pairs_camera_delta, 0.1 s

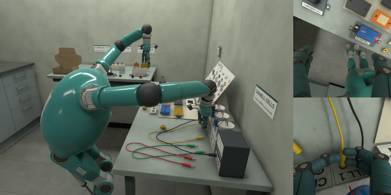R 289 143 1021, 6 80 60, 9 -60 79, 3, tips 0 -10 129, 12 9 130, -12 11 130. L -1 -252 1440, -1 93 37, 22 36 -91, 126, tips 0 75 145, 12 -74 147, -12 -74 147. Base. Camera 535, 0 -93 -37

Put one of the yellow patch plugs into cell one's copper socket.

R: position x=+8 y=+0 z=-2 rotation rx=+0.0 ry=+0.5 rz=+0.2 grip=-3 thumb thumb_x=+0 thumb_y=+19 thumb_z=-15 index index_x=+0 index_y=-17 index_z=-10 middle middle_x=+0 middle_y=-18 middle_z=-11 | L: position x=+1 y=+0 z=+0
